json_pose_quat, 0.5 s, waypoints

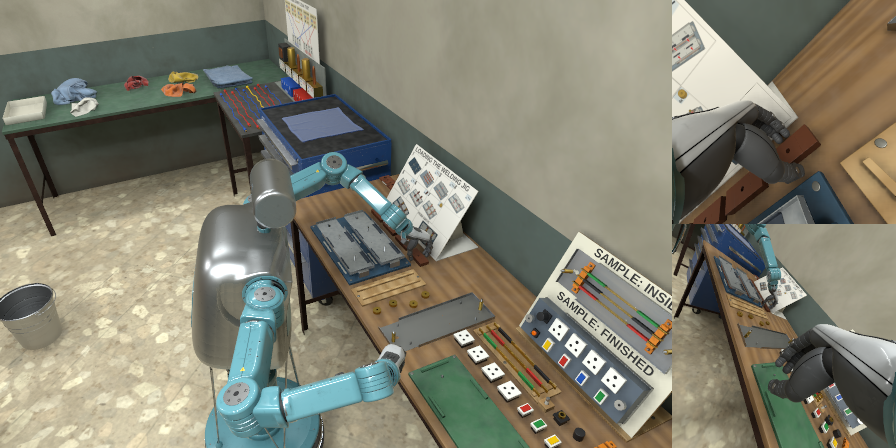R 392 -437 192, 15 21 -97, 55 79 26, 22, tips 15 29 124, 22 65 125, 4 65 125. L 656 203 20, 0 0 -100, -97 -25 0, 48, tips 15 -16 125, 21 -78 126, 4 -78 126. Base. Camera 173 -1203 1198, 10 81 -57, 99 -15 -4
{"right": {"position": [0.392, -0.437, 0.192], "rotation": [0.041, 0.297, 0.946, 0.125], "gripper": 0.022, "thumb": [0.015, 0.029, 0.124], "index": [0.022, 0.065, 0.125], "middle": [0.004, 0.065, 0.125]}, "left": {"position": [0.656, 0.203, 0.020], "rotation": [0.002, 0.790, -0.613, 0.000], "gripper": 0.048, "thumb": [0.015, -0.016, 0.125], "index": [0.021, -0.078, 0.126], "middle": [0.004, -0.078, 0.126]}, "base": [0.000, 0.000, 0.000]}

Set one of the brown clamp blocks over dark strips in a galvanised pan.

{"right": {"position": [0.391, -0.437, 0.192], "index": [0.022, 0.066, 0.125]}, "left": {"position": [0.656, 0.203, 0.015], "gripper": 0.035, "thumb": [0.015, -0.023, 0.125], "index": [0.021, -0.073, 0.126], "middle": [0.004, -0.072, 0.126]}}
